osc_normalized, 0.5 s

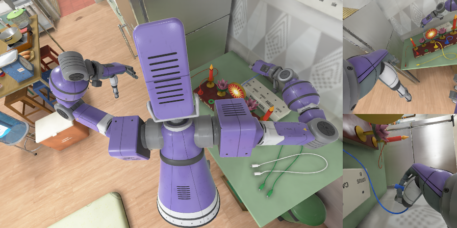R 543 -429 164, 76 -15 -63, 39 88 27, 2, tips 18 34 107, 19 57 108, 7 46 62, -10 43 56. L 267 217 429, 0 0 -100, -82 57 0, 96, tips 15 12 123, 21 -106 124, 4 -106 125, -13 -107 122. Base. Camera -176 -69 924, 50 15 -85, 2 -99 -17

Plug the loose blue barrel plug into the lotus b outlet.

[-0.017, -0.023, -0.115, -0.301, -0.153, 0.436, 1.00, 0.000, 0.033, -0.021, 0.004, -0.026, -0.024, 0.000, -0.006, 0.007, 0.000, 0.000, 0.000, 0.000, 0.000, 0.000, 0.000, 0.000, 0.000, -1.00, 0.000, 0.000, 0.000, 0.000, 0.000, 0.000, 0.000, 0.000, 0.000, 0.000, 0.000, 0.000, 0.000, 0.000, 0.000]
